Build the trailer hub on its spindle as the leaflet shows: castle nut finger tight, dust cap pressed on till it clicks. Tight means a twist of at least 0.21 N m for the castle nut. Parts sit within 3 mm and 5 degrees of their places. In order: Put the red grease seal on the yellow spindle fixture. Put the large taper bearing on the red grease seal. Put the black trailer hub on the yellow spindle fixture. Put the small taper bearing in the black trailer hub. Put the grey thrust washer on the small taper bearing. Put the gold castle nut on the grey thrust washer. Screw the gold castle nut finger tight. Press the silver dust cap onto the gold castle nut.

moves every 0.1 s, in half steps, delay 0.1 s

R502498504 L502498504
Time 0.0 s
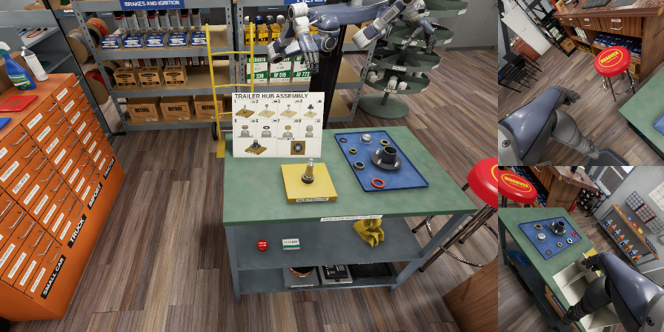C544 R569622548500600500541500409096t515488623i521606624m504606625r487607622l472604602e536629616 L699611563491599494402492518096t515512623i521394624m504394625r487393622l472396602e655614620

B500499500
B500496500
L500500502 B499493499
B499489499
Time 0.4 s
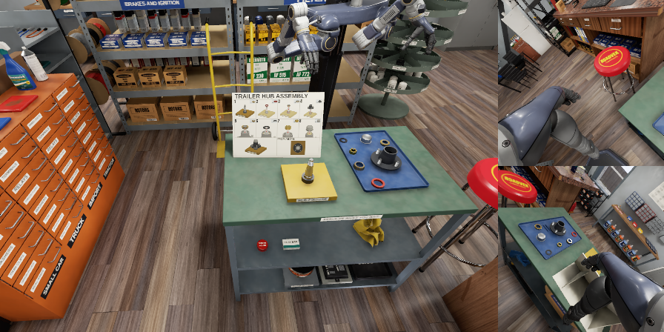C544 R569622548500600500541500409096t515488623i521606624m504606625r487607622l472604602e536629615 L698610563491599494402492518096t515512623i521394624m504394625r487393622l472396602e655614619

B499486499
B498482499
B497479499
B497476498
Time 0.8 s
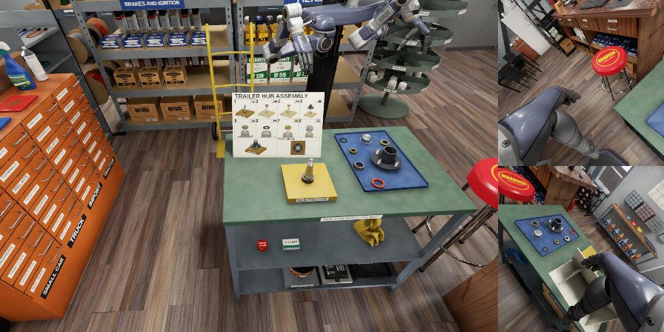C544 R561622546500600500541500409096t515488623i521606624m504606625r487607622l472604602e529629614 L691611560491599494402492518096t515512623i521394624m504394625r487393622l472396602e649614618

B497473498
B497469498
B497466498
B497463497
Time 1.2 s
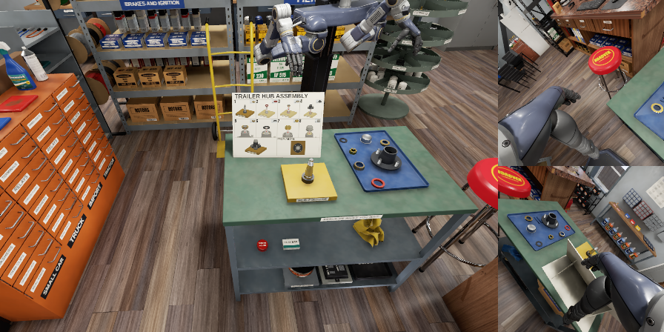C544 R546622542500600500540500408096t515488623i521606624m504606625r487607622l472604602e514629610 L676611556491599494402492519096t515512623i521394624m504394625r487393622l472396602e633614613

B496460497
B496458497
B495456497
B495453497
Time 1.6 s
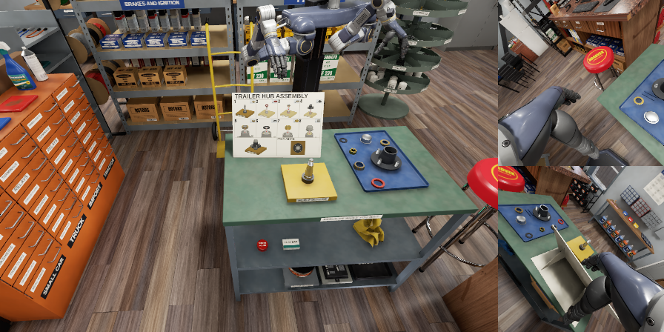C544 R527622537500600500539500408096t515488623i521606624m504606625r487607622l472604602e495629605 L657611549491599494402492520096t515512623i521394624m504394625r487393622l472396602e614614607

B495451497
B495449496
B495447496
B495445497
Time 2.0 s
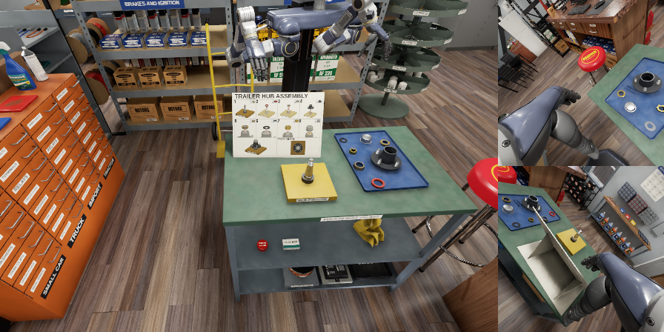C544 R504622531500600500538500408096t515488623i521606624m504606625r487607622l472604602e473629599 L634611542491599495403492521096t515512623i521394624m504394625r487393622l472396602e592614600

B494444496
B494442496
B494441496
B494440496
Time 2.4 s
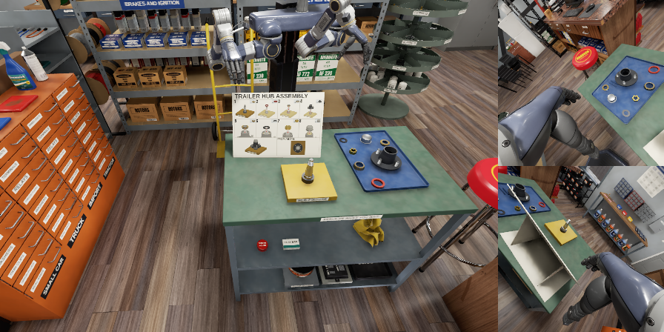C544 R481622525500600500537500407096t515488623i521606624m504606625r487607622l472604602e454629595 L611611535491599495403492522096t515512623i521394624m504394625r487393622l472396602e573614594

B494440496
B494440496
R502498502 B493439495
B493439495
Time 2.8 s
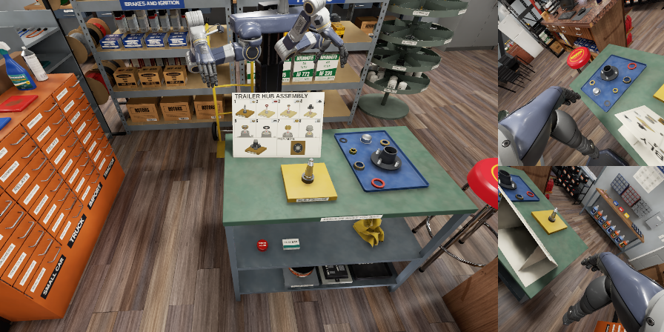C544 R453622519500600500536500407096t515488623i521606624m504606625r487607622l472604602e427629589 L583611527491599495403492523096t515512623i521394624m504394625r487393622l472396602e546614587

B494439496
B494439496
B494439496
B494440496
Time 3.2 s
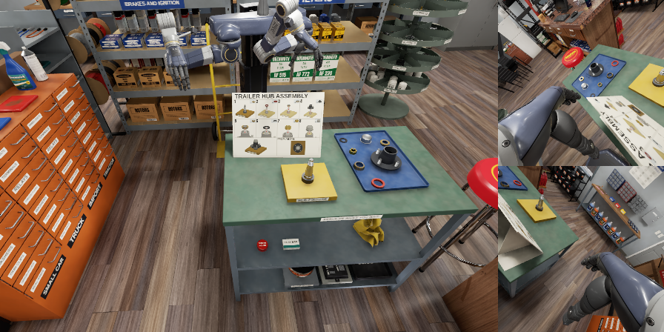C544 R425622513500600500535500406096t515488623i521606624m504606625r487607622l472604602e400629583 L555611519491599495403492525096t515512623i521394624m504394625r487393622l472396602e519614580

B494442496
B494443496
B494444496
B494445496
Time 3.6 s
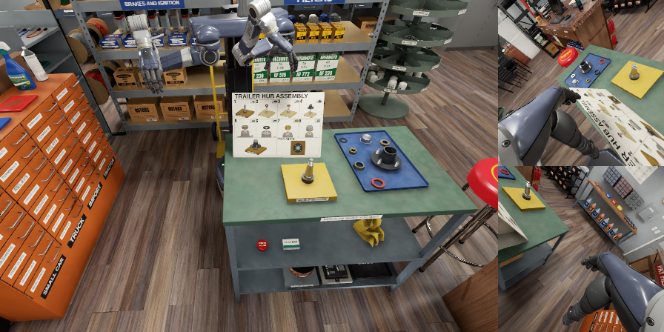C544 R398622508500600500534500406096t515488623i521606624m504606625r487607622l472604602e373629578 L528611512491599495404492526096t515512623i521394624m504394625r487393622l472396602e492614573

B495447497
B495449497
B495451496
B495453496
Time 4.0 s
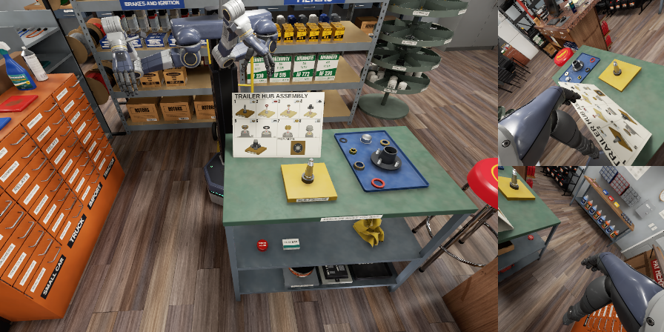C544 R373622503500600500533500405096t515488623i521606624m504606625r487607622l472604602e349629574 L504611506491599495404493527096t515512623i521394624m504394625r487393622l472396602e468614567

B495456497
B496458498
B496461498
B496464497
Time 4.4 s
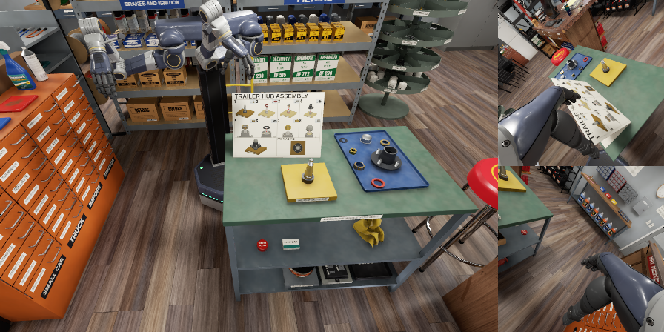C544 R353622499500600500532500405096t515488623i521606624m504606625r487607622l472604602e329629570 L484611502491599495404493528096t515512623i521394624m504394625r487393622l472396602e448614563

B497467497
B497469498
B497472498
B498476498
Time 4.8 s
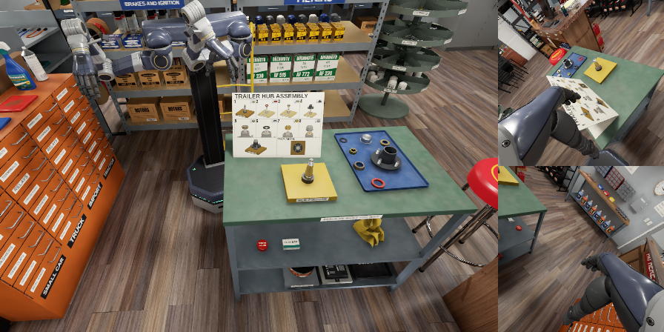C544 R338622497500600500531500405096t515488623i521606624m504606625r487607622l472604602e314629568 L468611498491599495404492529096t515512623i521394624m504394625r487393622l472396602e433614559

B498479499
B498483499
B499486499
B499489499
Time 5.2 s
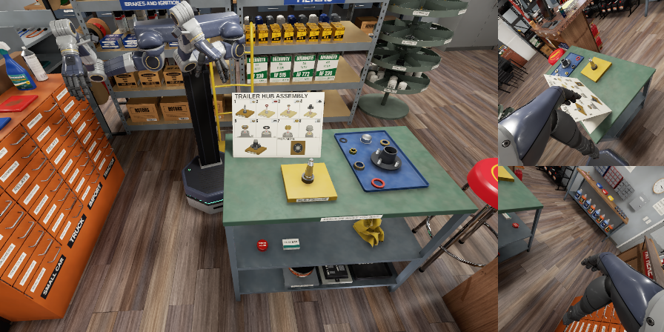C544 R329622495500600500531500405096t515488623i521606624m504606625r487607622l472604602e304629566 L459611496491599495405493529096t515512623i521394624m504394625r487393622l472396602e423614557

B499493500
hold
hold
hold
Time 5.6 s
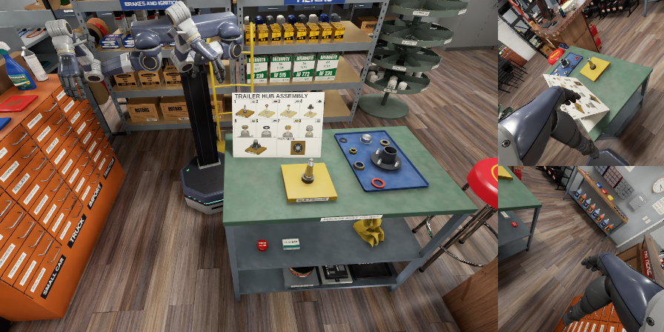C544 R326622495500600500530500405096t515488623i521606624m504606625r487607622l472604602e301629566 L456611496491599495405493529096t515512623i521394624m504394625r487393622l472396602e420614557

hold
hold
hold
B500499501
